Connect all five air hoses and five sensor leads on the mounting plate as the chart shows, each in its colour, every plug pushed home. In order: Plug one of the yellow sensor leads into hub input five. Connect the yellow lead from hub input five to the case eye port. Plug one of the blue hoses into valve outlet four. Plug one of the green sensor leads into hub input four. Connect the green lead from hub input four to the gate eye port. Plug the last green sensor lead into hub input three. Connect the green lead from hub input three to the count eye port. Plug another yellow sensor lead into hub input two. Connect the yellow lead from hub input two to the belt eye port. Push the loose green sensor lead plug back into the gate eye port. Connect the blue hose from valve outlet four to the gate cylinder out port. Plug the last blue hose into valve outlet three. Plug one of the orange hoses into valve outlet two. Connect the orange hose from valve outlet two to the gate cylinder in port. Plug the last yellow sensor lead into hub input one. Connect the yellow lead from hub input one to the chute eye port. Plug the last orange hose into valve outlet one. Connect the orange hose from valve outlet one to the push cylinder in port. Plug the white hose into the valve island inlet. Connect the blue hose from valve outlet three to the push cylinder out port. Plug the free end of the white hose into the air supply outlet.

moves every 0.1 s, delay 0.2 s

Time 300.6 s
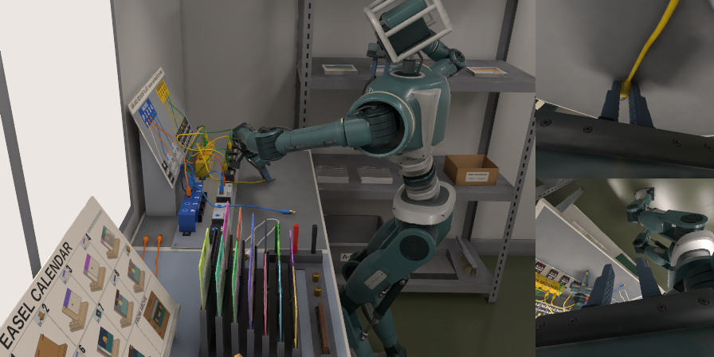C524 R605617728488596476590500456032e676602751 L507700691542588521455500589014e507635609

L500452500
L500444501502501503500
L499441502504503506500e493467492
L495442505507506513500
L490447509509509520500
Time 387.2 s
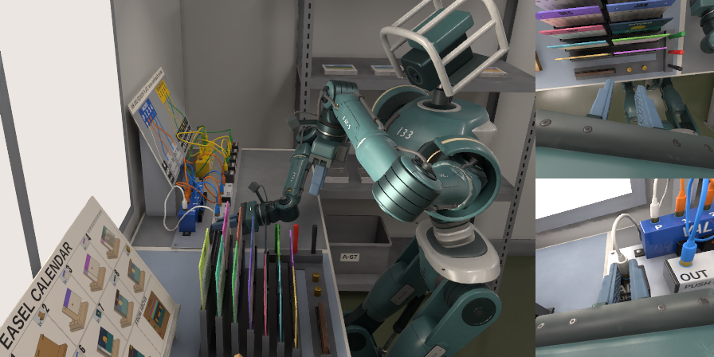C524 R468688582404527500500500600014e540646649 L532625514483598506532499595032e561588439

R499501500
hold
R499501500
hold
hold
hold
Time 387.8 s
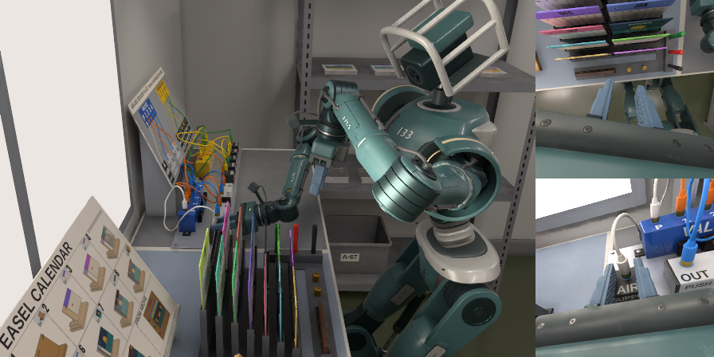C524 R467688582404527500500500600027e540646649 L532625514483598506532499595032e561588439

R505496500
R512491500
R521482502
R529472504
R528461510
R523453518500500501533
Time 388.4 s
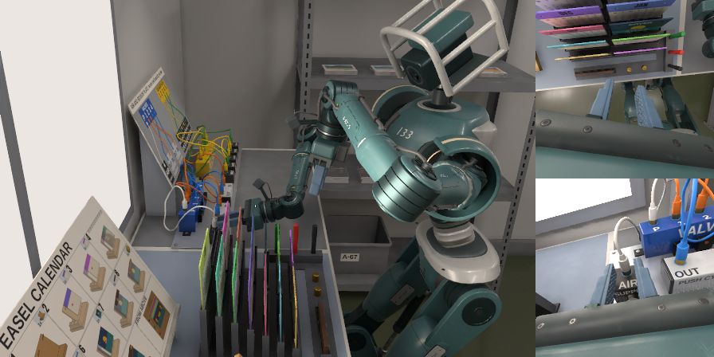C524 R473684583404528500500500600027e541645652 L532625514483598506532499595032e561588439

R518452522
R515454522e511473525
R512463517
R508474512
R504486507
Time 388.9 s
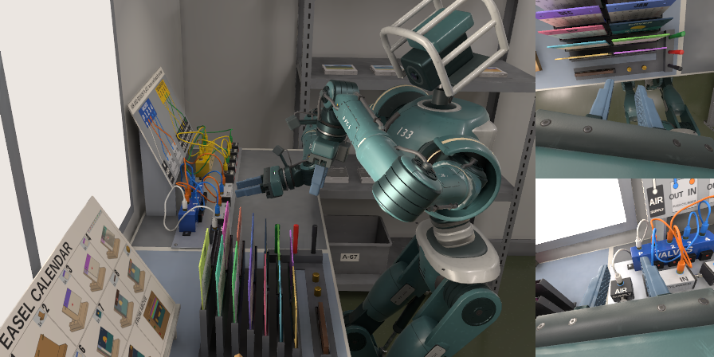C524 R485661592404527500500500600049e547634665 L533625514483598506532499595032e561588439

hold
hold
hold
hold
hold
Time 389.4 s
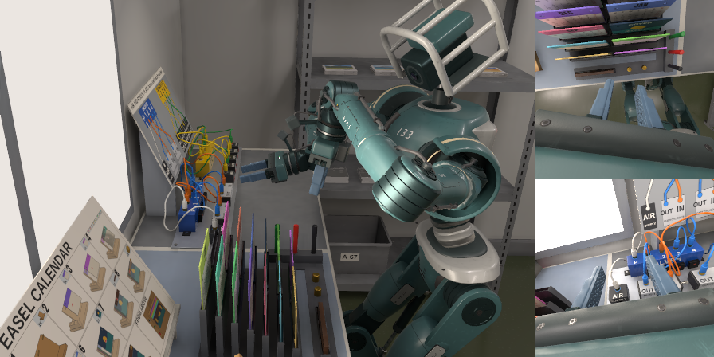C524 R487654595404527500500500600060e549630669 L532625514483598506532499595032e561588439

hold
hold
hold
hold
hold
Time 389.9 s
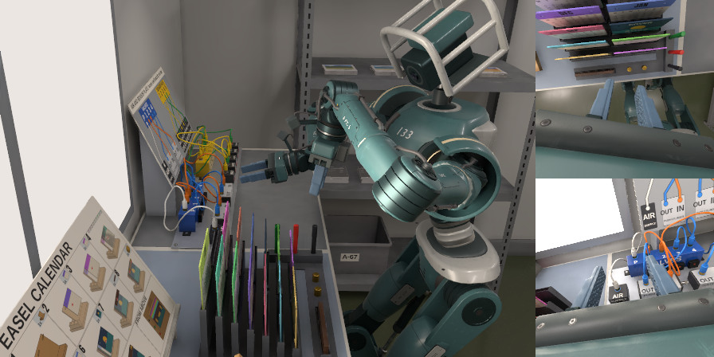C524 R487654595404527500500500600060e549630669 L532625514483598506532499595032e561588439

hold
hold
hold
hold
hold
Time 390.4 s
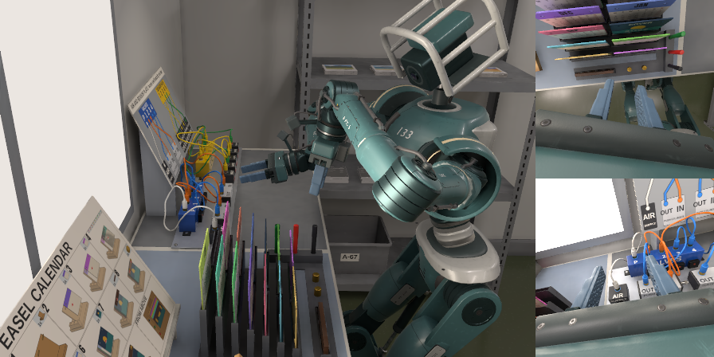C524 R487654595404527500500500600060e549630669 L532625514483598506532499595032e561588439

done
